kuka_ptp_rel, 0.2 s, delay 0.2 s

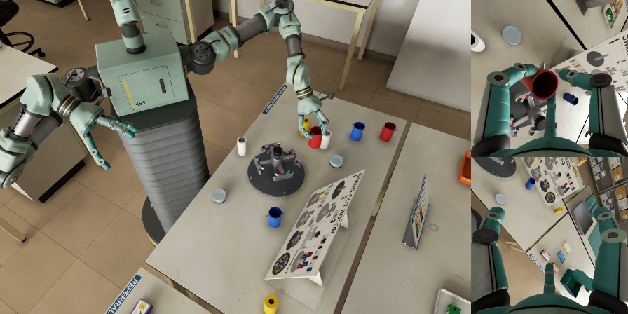R joints 81 43 -29 141 -124 113 -106, 384 -102 485, 48 61 -63, 87 -39 29, 142, tips 0 -82 147, 71 41 147, -71 41 147. L joints 57 112 -79 125 68 -45 -115, 343 579 232, 57 19 -80, 76 25 60, 46, tips 0 26 144, 30 -14 145, -30 -13 146. Torso joints 443. Base. Camera 1075 33 1159, -61 17 -78, 32 95 -4

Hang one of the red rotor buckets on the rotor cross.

R: PTP_REL {A1 0.19, A2 -0.08, A3 -0.06, A4 -0.15, A5 0.03, A6 0.08, A7 -0.02}
L: PTP_REL {A1 0.71, A2 2.52, A3 -4.28, A4 5.27, A5 -3.96, A6 3.04, A7 -4.02}
L: GRIP(30.8)
SET_torso({t1 -1.0})
